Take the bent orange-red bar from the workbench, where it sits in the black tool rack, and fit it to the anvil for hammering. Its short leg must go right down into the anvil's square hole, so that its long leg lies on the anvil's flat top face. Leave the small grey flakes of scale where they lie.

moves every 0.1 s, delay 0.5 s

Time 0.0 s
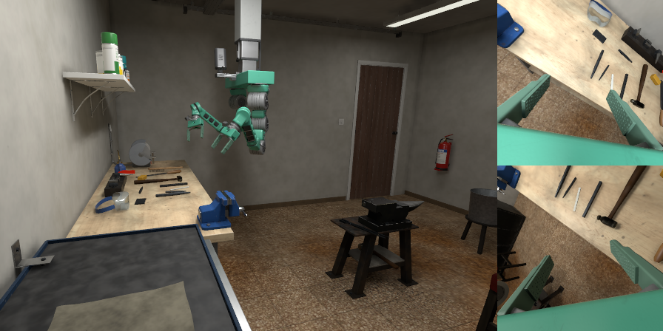C512 R403562775503585448410526536104e468555855 L454565664442578476443483581104e514572752

hold
B500499502
B499498509
B498496518
B496493527
B495491535
B495489544
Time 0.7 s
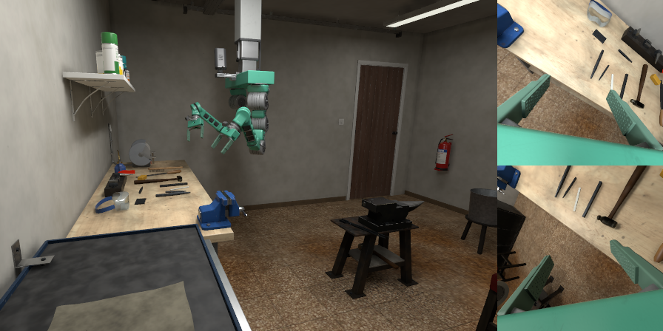C512 R403562775503585448410526536104e468555855 L454565664442578476443483581104e514572752

B494487552
B493485559
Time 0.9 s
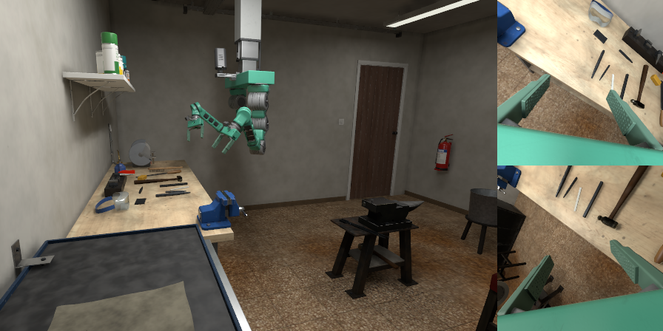C512 R404562774504585448410526535104e467555855 L456565664443578475442483580104e515572752

B492484565
B492482570
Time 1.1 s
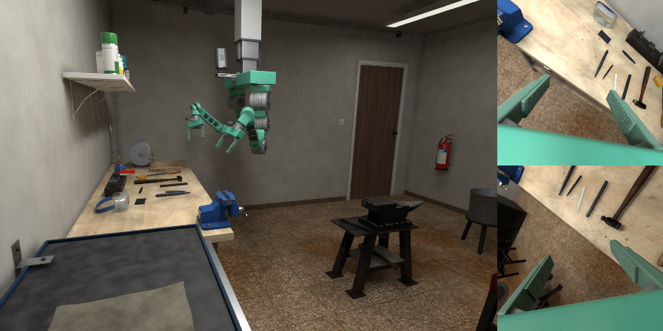C512 R406562772506585448408526531104e466555855 L463565664444578472439483577104e517572754

B492481575
B492480578
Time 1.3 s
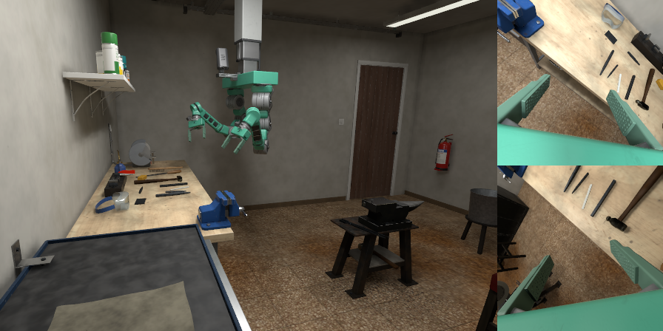C512 R409562768510585449407526524104e463555856 L473565665446578469433483573104e521572758

B491479582
B491479584
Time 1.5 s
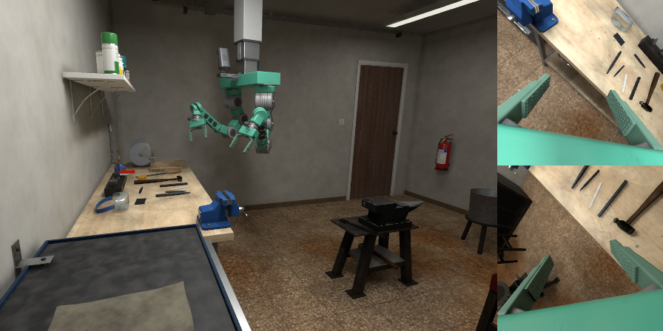C512 R413562764515585450405526516104e459555856 L486565667449578464427483566104e525572764

B491479584
B491479585
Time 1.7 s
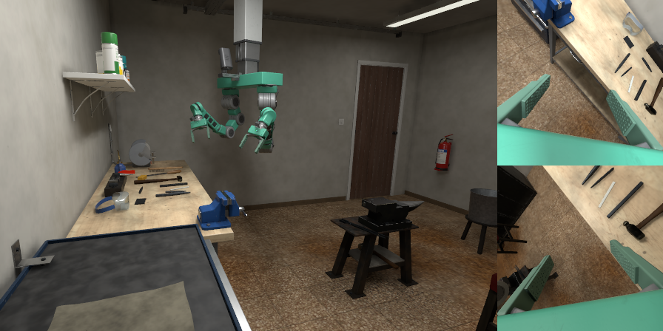C512 R418562760520585452404526506104e455555856 L502565671453578459420483558104e530572772

B490479584
B491479580
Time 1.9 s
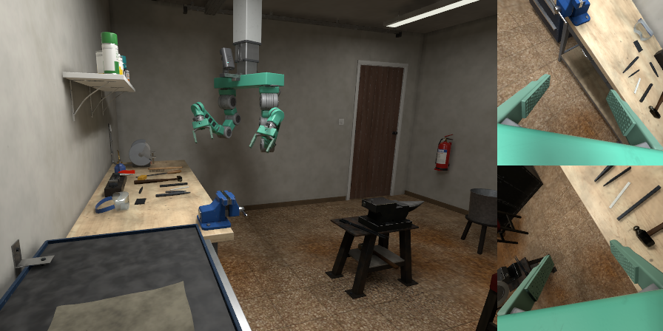C512 R424562756525585455404526494104e450555856 L518565677458578453414483548104e534572780

B491480577
B492481574
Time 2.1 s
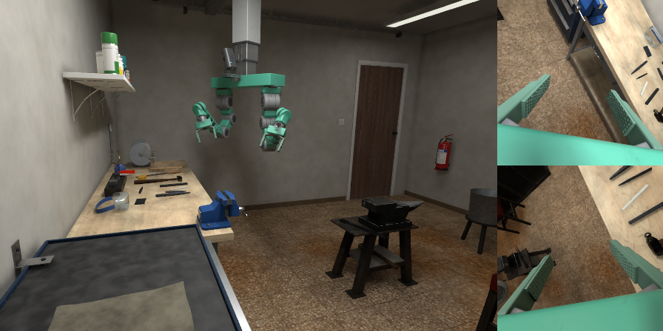C512 R432562752531585458405526483104e444555855 L534565686464578449409483537104e537572790

B492483569
B493484563
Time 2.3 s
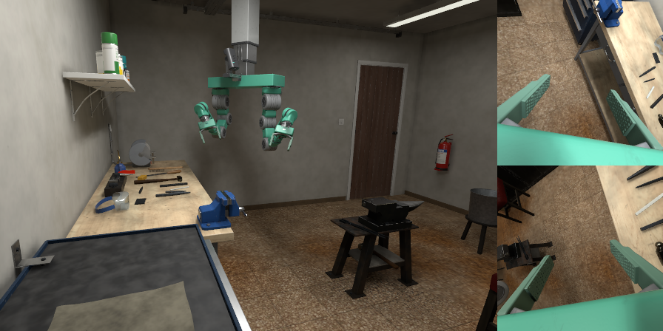C512 R439562749536585462408526471104e439555853 L549565697471578445405483526104e539572800

B493486557
B494488548
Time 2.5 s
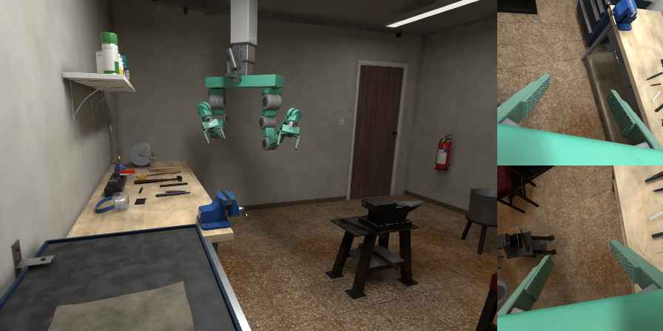C512 R447562748540585467412526460104e434555851 L562565709478578442403483514104e540572810

B495490541
B496492533
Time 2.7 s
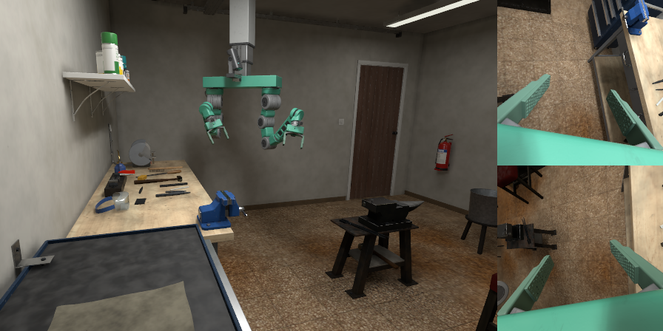C512 R454562748543585471417526451104e430555848 L572565721484578440402483504104e539572820

B497494524
B498496515
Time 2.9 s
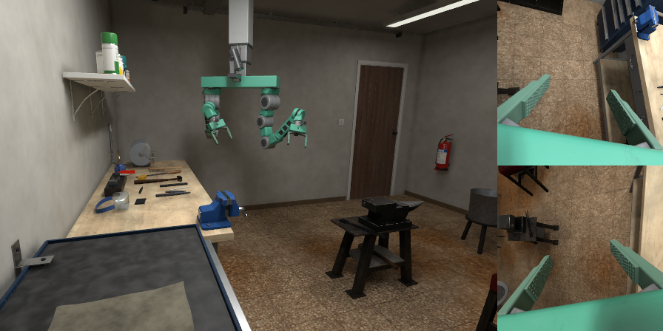C512 R460562748546585475422526443104e427555845 L580565732490578438402483495104e538572828

hold
hold
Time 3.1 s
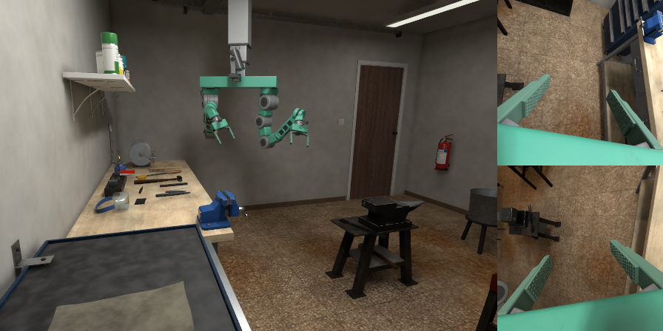C512 R464562748547585479426526438104e424555843 L585565741494578438402483488104e537572834

hold
hold
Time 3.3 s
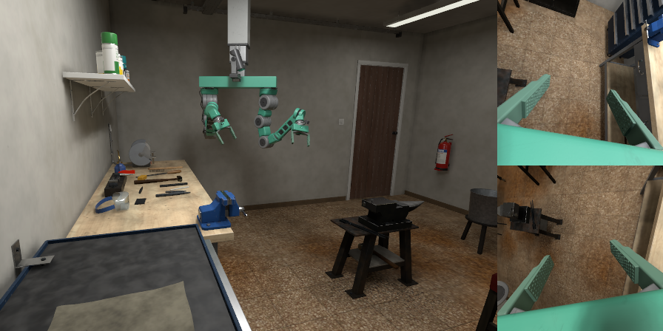C512 R467562748548585481429526435104e423555841 L588565746497578438403483484104e536572838

hold
R491502501501503501500
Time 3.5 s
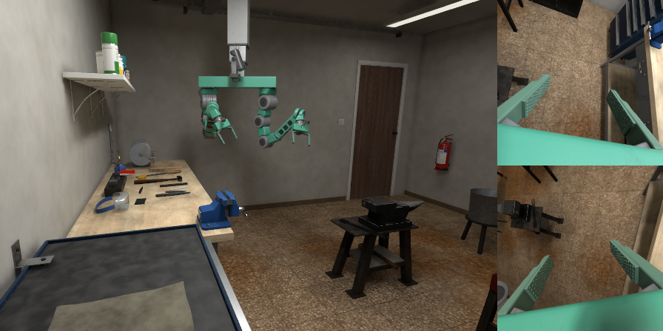C512 R468562749549585482430526434104e422555841 L590565749498578438403483482104e535572840

R481505501503506503495
R467510502504511505500
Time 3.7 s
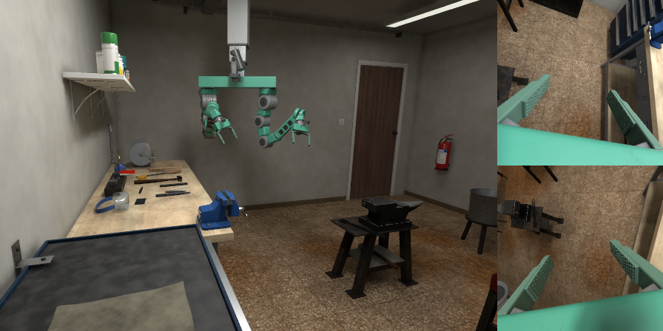C512 R468562749549585482430526434104e422555841 L590565749498578438403483482104e535572840

R457513503505514507492
R450514504506517508500
